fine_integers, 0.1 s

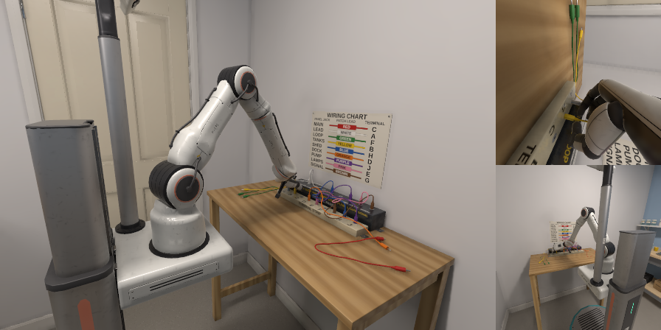R 731 257 63, 84 3 -55, -2 100 1, 6, tips 25 47 154, 26 86 156, 9 62 102, -14 58 91, -31 56 83. Base. Camera -81 -642 472, 48 84 -24, 87 -50 1
73066,25746,6330,-210,21479,241,561,2462,4709,15435,2562,8550,15640,918,6249,10157,-1395,5805,9077,-3081,5638,8277,0,0,0

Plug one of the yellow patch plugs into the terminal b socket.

72669,25720,6511,-202,21467,238,486,2484,4714,15459,2566,8523,15643,918,6249,10457,-1395,5787,9306,-2966,5531,8459,-4,9,-1
